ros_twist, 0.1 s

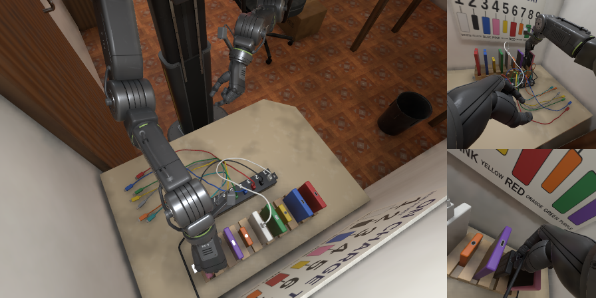R 651 -335 150, -1 8 -100, 96 -29 -4, 0, tips 7 28 105, 15 43 105, 6 37 54, -8 36 48, -18 34 44. L 313 -116 204, -19 -72 -66, -98 17 10, 11, tips 13 -23 105, 13 -56 105, 6 -36 62, -9 -34 56, -18 -33 50. Base. Camera 671 -340 759, -35 25 -90, 57 82 1

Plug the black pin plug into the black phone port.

right_twist: {linear: {x: 0.000, y: 0.000, z: 0.000}, angular: {x: 0.00, y: 0.00, z: 0.00}}
right_gripper: {position: 0.000}
right_thumb: {thumb_x: -0.001, thumb_y: 0.015, thumb_z: -0.009}
right_index: {index_x: 0.009, index_y: -0.019, index_z: -0.012}
right_middle: {middle_x: 0.000, middle_y: 0.006, middle_z: -0.013}
right_ring: {ring_x: 0.000, ring_y: 0.000, ring_z: 0.000}
right_little: {little_x: 0.000, little_y: 0.000, little_z: 0.000}
left_twist: {linear: {x: 0.000, y: 0.000, z: 0.000}, angular: {x: 0.00, y: 0.00, z: 0.00}}
left_gripper: {position: 0.011}
left_thumb: {thumb_x: 0.000, thumb_y: 0.000, thumb_z: 0.000}
left_index: {index_x: 0.000, index_y: 0.000, index_z: 0.000}
left_middle: {middle_x: 0.000, middle_y: 0.000, middle_z: 0.000}
left_ring: {ring_x: 0.000, ring_y: 0.000, ring_z: 0.000}
left_little: {little_x: 0.000, little_y: 0.000, little_z: 0.000}
cmd_vel: {linear: {x: 0.000, y: 0.000}, angular: {z: 0.00}}
